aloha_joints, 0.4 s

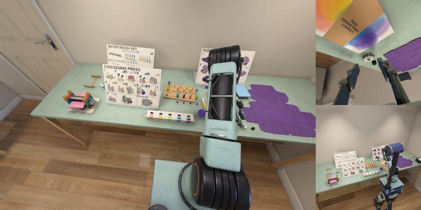R joints 4 65 -24 90 -38 40 -50, 440 -378 56, -29 -66 -70, 91 -41 0, 58. Torso joints 426. Base. Head 6 53. Camera -7 143 754, 60 6 -80, 11 -99 0
[0.072, 1.132, -0.425, 1.577, -0.664, 0.702, -0.874, 0.42, 0.426, 0.000, 0.000, 0.000, 0.106, 0.926]

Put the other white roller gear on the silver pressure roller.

[0.118, 1.200, -0.434, 1.534, -0.675, 0.658, -0.872, 0.42, 0.426, 0.000, 0.000, 0.000, 0.106, 0.926]
